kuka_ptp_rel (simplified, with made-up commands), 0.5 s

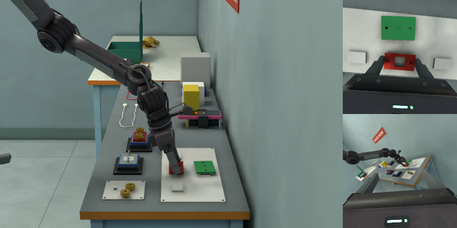R joints -46 69 -18 112 9 45 -124, 306 -183 249, 51 86 -7, 76 -49 -44, 110. L joints 24 28 -31 54 -30 -42 -113, 574 326 24, 33 9 -94, 27 -96 0, 78. Torso joints 930. Base. Camera 964 -1161 651, -25 92 -29, 96 26 0

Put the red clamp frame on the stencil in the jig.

R: PTP_REL {A1 -0.20, A2 0.09, A3 0.11, A4 0.10, A5 0.14, A6 0.00, A7 0.03}
L: PTP_REL {A1 -12.39, A2 7.74, A3 4.88, A4 19.70, A5 -4.90, A6 -4.34, A7 8.06}
L: GRIP(69.8)
